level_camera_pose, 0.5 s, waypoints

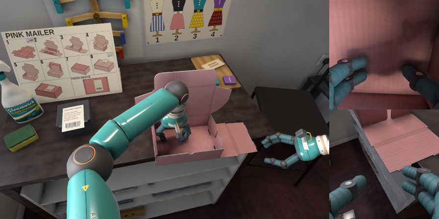R 378 633 358, -76 62 19, 25 0 97, 50, tips 0 -34 145, 12 33 147, -12 33 146. L 41 642 423, 0 100 0, -99 0 -13, 49, tips 0 34 146, 12 -32 147, -12 -32 147. Base. Camera 662, 1 75 66, 100 -1 0
R594658340424562519525500597050t500500500i500500500m500500500 L510661356500600500401500487049t500500500i500500500m500500500 B500500500

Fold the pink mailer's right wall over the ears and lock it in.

R594667340424562519525500597050m500501500 L510663356500600500401500487052t500499500i500496501m500496501
